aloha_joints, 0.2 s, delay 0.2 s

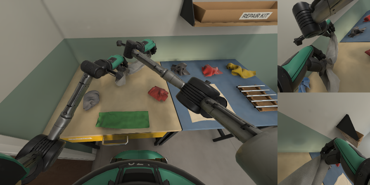R joints 69 -2 -58 58 -20 -88 80, 707 -64 976, 44 -32 -84, 67 -51 54, 0, tips 16 49 120, 22 56 125, 4 54 124, -13 50 122, -28 52 109. L joints 26 23 -22 114 25 -57 8, 573 86 947, 42 -20 -89, -80 38 -46, 0, tips 17 -48 121, 23 -60 126, 4 -55 124, -13 -52 122, -28 -54 109. Torso joints 254. Base. Head 0 46. Camera 129 0 1300, 61 0 -79, 0 -100 0
[0.452, 0.406, -0.379, 1.995, 0.428, -0.992, 0.146, 0.00, 0.017, -0.048, 0.121, 0.023, -0.060, 0.126, 0.004, -0.055, 0.124, -0.013, -0.052, 0.122, -0.028, -0.054, 0.109, 1.201, -0.026, -1.020, 1.010, -0.354, -1.542, 1.401, 0.00, 0.016, 0.049, 0.120, 0.022, 0.056, 0.125, 0.004, 0.054, 0.124, -0.013, 0.050, 0.122, -0.028, 0.052, 0.109, 0.254, 0.000, 0.000, 0.000, 0.000, 0.803]

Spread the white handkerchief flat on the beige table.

[0.502, 0.466, -0.317, 1.988, 0.563, -1.013, 0.097, 0.00, 0.019, -0.067, 0.111, 0.020, -0.041, 0.118, 0.005, -0.050, 0.121, -0.013, -0.053, 0.122, -0.028, -0.054, 0.109, 1.257, -0.036, -1.087, 1.027, -0.301, -1.637, 1.428, 0.00, 0.019, 0.066, 0.111, 0.020, 0.040, 0.118, 0.005, 0.047, 0.121, -0.013, 0.050, 0.122, -0.027, 0.052, 0.109, 0.255, 0.000, 0.000, 0.000, 0.000, 0.803]
